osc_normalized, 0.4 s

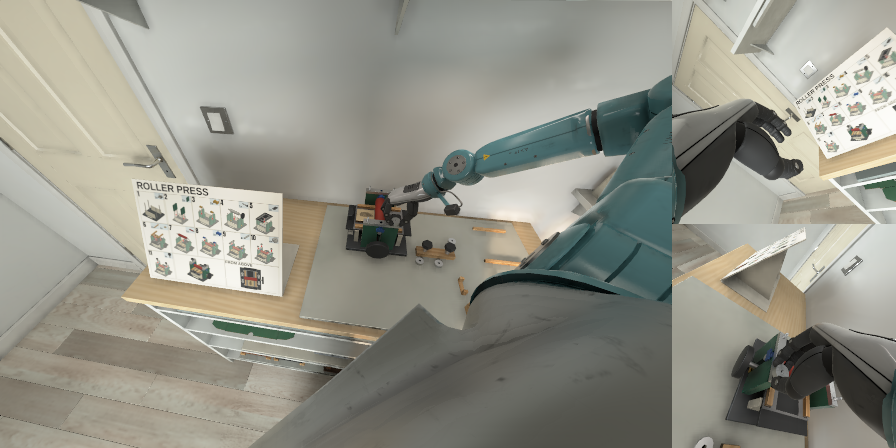R 351 -448 1037, 0 0 -100, 87 50 0, 14, tips 12 32 123, 24 58 124, 5 64 125. L 449 294 1184, 43 -20 -88, -80 37 -47, 40, tips 15 -19 124, 24 -75 125, 6 -74 125. Base. Head -36 47. Camera 94 -47 1502, 55 -40 -73, -59 -81 0

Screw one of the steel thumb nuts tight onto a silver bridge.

[-0.005, 0.004, 0.000, 0.001, 0.001, 0.061, 1.00, -0.027, 0.000, 0.007, -0.002, -0.017, -0.007, 0.001, -0.010, -0.003, 0.000, 0.000, 0.000, 0.000, 0.000, 0.000, 0.17, 0.000, 0.000, 0.000, 0.000, 0.000, 0.000, 0.000, 0.000, 0.000, 0.000, 0.000, 0.000, 0.000, 0.000]
